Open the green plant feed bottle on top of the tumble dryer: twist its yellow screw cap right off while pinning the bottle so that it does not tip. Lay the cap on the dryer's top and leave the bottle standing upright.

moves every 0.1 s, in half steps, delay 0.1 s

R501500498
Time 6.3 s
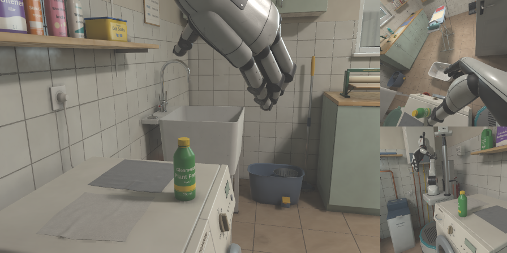C513 R515506381492559580592535483136t521485675i530648677m506649678r482650673l460647646e417480259

Rt510505502i500505498m500501500
Rt552537501i502521490m500513498r500506498l500501499
R499498497t582581481i505540476m500532493r498517494l496506496
Rt572616452i507548465m500549483r495541479l491514490
Rt516624433i506535472m501552471r494541476l485526478
Rt476589446i503518484m501535475r495534475l487524478
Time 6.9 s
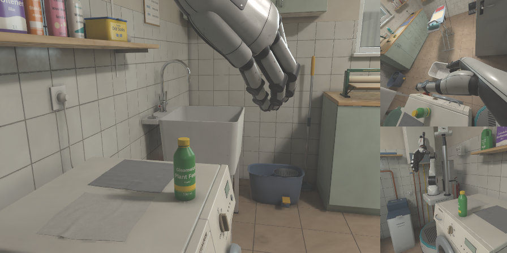C513 R515506381492559580592536483089t611580647i535689654m505691667r479679660l455653642e417480259

Rt472543474i502508492r497516486l492514486
Rt485511495i501508491m500506494r499509491l496506493
Rt492504500l498504495
R499504506501494498500i500503495
R498510514503488495500i500500499l499501498
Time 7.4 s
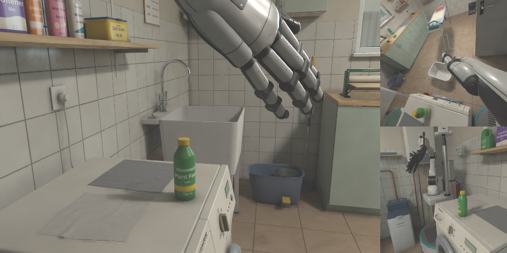C513 R515506381492559580592535484043t581646607i538702641m506718645r475705639l445670627e417480260

R497516525503480490500t499501498i500502497
R493520532502474486500t502500498i500500499
R495526538503470484500t501500499i501505493l499507492
R494526539502468483500
R495526542501468480500l499506492
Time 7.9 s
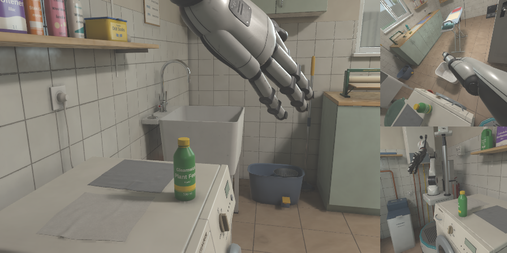C513 R513511389480560578597524506040t580647606i537698644m506718645r475705639l444670627e419478264

R493526541501470479500
R493528541501470479500l500500499
R493528541501472480500l500499500
R494528544499472479500l499503495
R492530545500470478500
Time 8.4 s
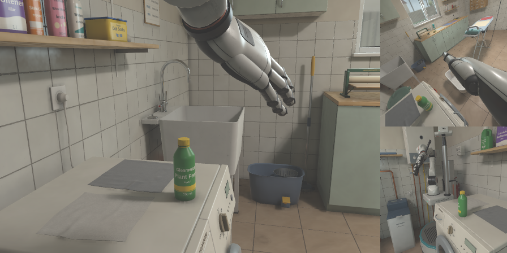C513 R511519401470566569594505535040t579647606i538700643m506718645r475705639l445669628e427473270

R492530545500472478500
R489532546500472478500
R489532546500472478500
R489532546500472478500
R486534547501472476500
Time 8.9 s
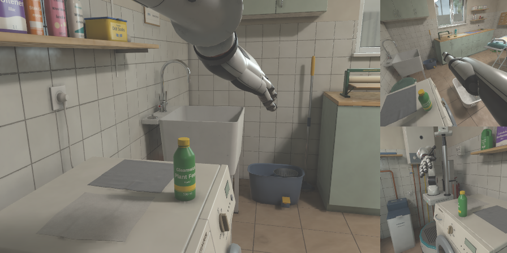C513 R509529414468575558579488560040t579647606i538700643m506718645r475705639l444671626e438470280

R486534549501472476500
R483534549502474477500
R482536551502474477500
R482536551502472477500
R479536552505472476500
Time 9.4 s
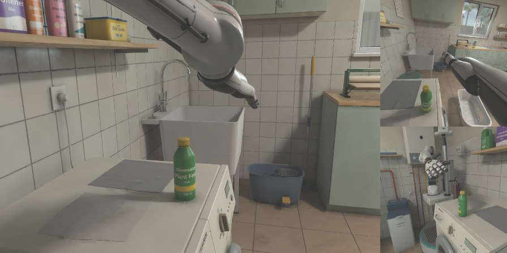C513 R505539427471583548555473579040t579647606i538700643m506718645r475705639l444671626e448468291

R477538553505474476500
R477538553505474476500
R476538555508472475500
R474540554509474476500
R471540555509474476500
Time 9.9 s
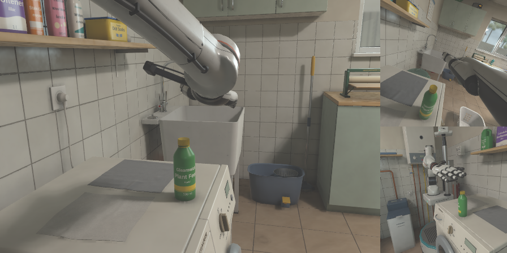C513 R499550442479587544524461589040t579647606i538700643m506718645r475705639l444671626e457470305

R470540557510474474500
R469540556510476474500
R469540551511480477500
R473532542511482481500
R481524531509486486500
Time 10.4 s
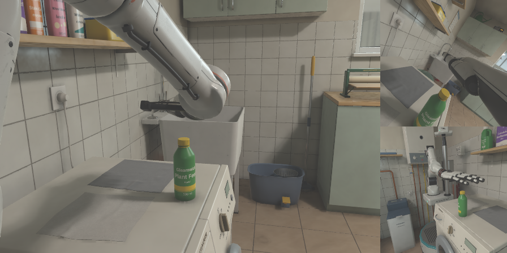C513 R492562457490588547494452588040t579647606i538700643m506718645r475705639l444671626e463474318

R488514521506492492500
hold
hold
hold
hold
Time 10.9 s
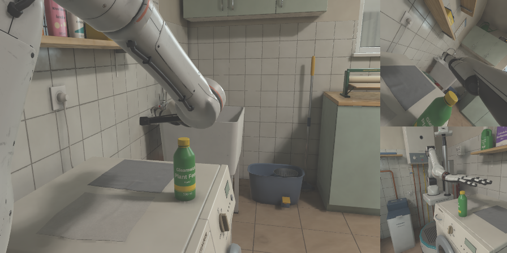C513 R490564461492587549487450586040t579647606i538700643m506718645r475705639l444671626e463475321

hold
hold
R499496497
hold
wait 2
R503516490
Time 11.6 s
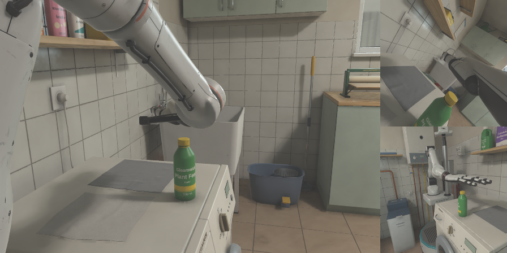C513 R490564461492587549487450586040t579647606i538700643m506718645r475705639l444671626e463475321

R504534487
R504550487
R503554493
R501552494
R502540496
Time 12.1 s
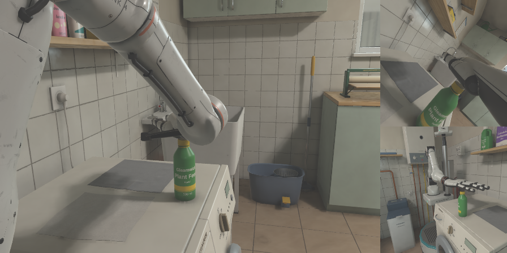C513 R491575459492586549487450585040t579647606i538700643m506718645r475705639l444671626e466477325

R499530497
R499526497
R499526497
R500530496
R499542493
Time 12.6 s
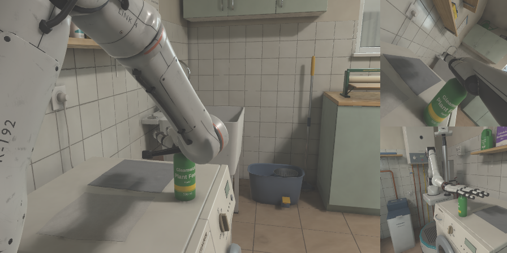C513 R491582459492586550487449585040t579647606i538700643m506718645r475705639l444671626e468479328

R498554490
R497556492
hold
R496554494504498502500
hold
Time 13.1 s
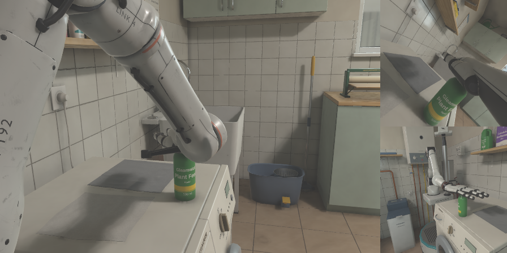C513 R491582458493588548487452587040t579647606i538700643m506718645r475705639l444671626e467478328

hold
R494560495505498504500
R494566495
R494568495504498506500
R494570495504496506500
R492572494505492504500
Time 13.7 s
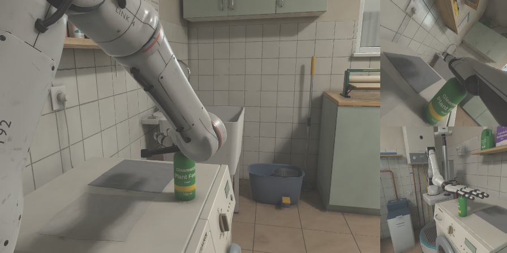C513 R491582458493588547487452587040t579647606i538700643m506718645r475705639l444671626e467479328

R492572494505486504500
R490572493505480507500
R488572492505476507500
R487572489505472507500
R487572489505470507500
